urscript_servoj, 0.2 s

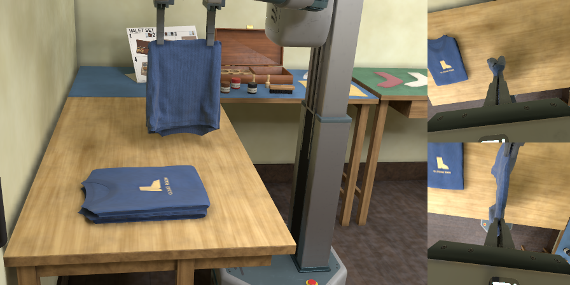R joints 97 8 -86 129 99 -90 121, 356 35 390, 0 -1 -100, 0 -100 1, 7. L joints 96 22 -88 110 96 -92 -92, 529 36 390, 0 0 -100, 0 -100 0, 4. Torso joints 877. Base. Camera 609 1775 710, -15 -92 -37, -99 14 5
servoj([1.6893, 0.1447, -1.4945, 2.2520, 1.7194, -1.5760, 2.1078]) # right
rq_move(241) # right
servoj([1.6697, 0.3851, -1.5332, 1.9122, 1.6789, -1.6090, -1.6092]) # left
rq_move(248) # left
set_torso([0.877])
set_base([0.000, 0.000, 0.0000])

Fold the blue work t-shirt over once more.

servoj([1.6873, 0.1654, -1.4848, 2.2507, 1.7240, -1.5781, 2.0523]) # right
rq_move(245) # right
servoj([1.6771, 0.3882, -1.5324, 1.9039, 1.6789, -1.6133, -1.5857]) # left
rq_move(254) # left
set_base([0.000, 0.000, 0.0004])
